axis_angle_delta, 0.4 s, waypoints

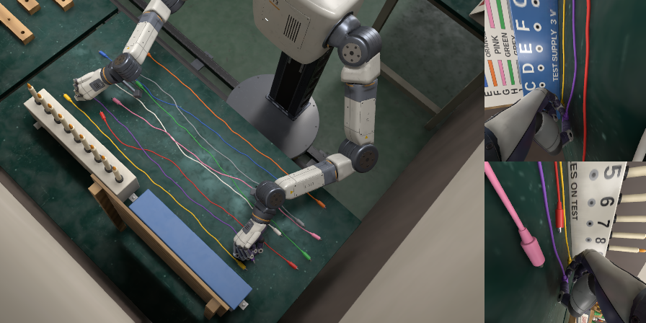R 626 -425 7, 9 -74 -67, 100 10 2, 1, tips 18 35 106, 18 57 107, 7 44 67, -9 40 59, -21 39 54. L 651 391 7, 30 67 -67, -92 39 -2, 1, tips 17 -35 106, 18 -57 107, 7 -44 66, -10 -40 59, -21 -40 53. Base. Camera 933 434 1490, -31 -18 -93, -68 73 9

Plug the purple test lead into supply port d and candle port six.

right position: 0.1 0.6 3.7; rotation: 0.42 0.13 0.90 13.8; gripper: 0.0; thumb: 0.0 0.8 -0.4; index: 0.1 -0.7 -0.3; middle: 0.0 0.1 -0.4; ring: 0.0 0.1 -0.3; little: 0.0 0.2 -0.2
left position: 0.0 -0.5 3.1; rotation: -0.45 0.25 -0.86 11.6; gripper: 0.0; thumb: 0.1 -0.8 -0.4; index: 0.1 0.6 -0.3; middle: 0.0 -0.1 -0.3; ring: -0.1 -0.2 -0.3; little: 0.0 -0.2 -0.2
base: 0.0 0.0 0.0
